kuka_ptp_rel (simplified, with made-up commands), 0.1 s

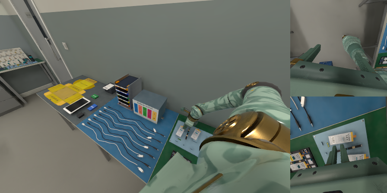R joints 14 86 -69 86 -90 29 -31, 240 -571 1001, 16 6 -99, 27 -96 -1, 12. L joints 76 89 -74 128 128 -112 75, 299 398 1288, 0 0 -100, 0 -100 0, 110. Torso joints 605. Base. Camera 81 -53 1656, 62 -48 -62, -62 -79 0

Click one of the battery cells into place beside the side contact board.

R: PTP_REL {A1 -1.08, A2 -2.85, A3 0.94, A4 -4.12, A5 4.70, A6 -1.32, A7 -4.87}
L: PTP_REL {A1 -0.01, A2 0.02, A3 -0.01, A4 -0.01, A5 -0.01, A6 0.03, A7 -0.05}
